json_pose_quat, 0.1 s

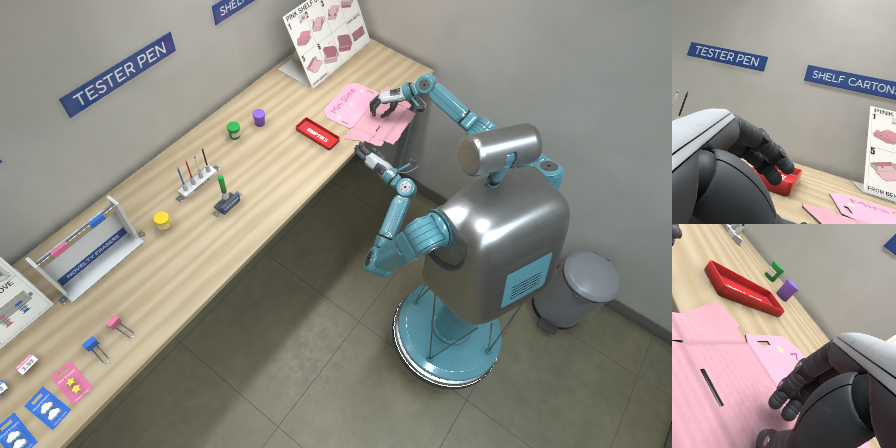R 753 -6 842, 15 24 -96, 50 82 28, 20, tips 15 31 124, 21 65 126, 4 65 126. L 610 134 855, 94 -22 -28, -33 -81 -48, 49, tips 15 -15 125, 21 -78 125, 4 -79 125. Base. Camera -318 849 2143, 45 -29 -84, -47 -88 5
{"right": {"position": [0.753, -0.006, 0.842], "rotation": [0.039, 0.268, 0.953, 0.135], "gripper": 0.020, "thumb": [0.015, 0.031, 0.124], "index": [0.021, 0.065, 0.126], "middle": [0.004, 0.065, 0.126]}, "left": {"position": [0.610, 0.134, 0.855], "rotation": [0.089, -0.743, 0.293, -0.595], "gripper": 0.049, "thumb": [0.015, -0.015, 0.125], "index": [0.021, -0.078, 0.125], "middle": [0.004, -0.079, 0.125]}, "base": [0.000, 0.000, 0.000]}

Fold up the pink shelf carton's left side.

{"right": {"position": [0.753, -0.006, 0.831], "rotation": [0.036, 0.269, 0.953, 0.133], "gripper": 0.031, "thumb": [0.016, 0.019, 0.126]}, "left": {"position": [0.612, 0.134, 0.843], "rotation": [0.103, -0.732, 0.268, -0.617], "middle": [0.004, -0.078, 0.125]}}
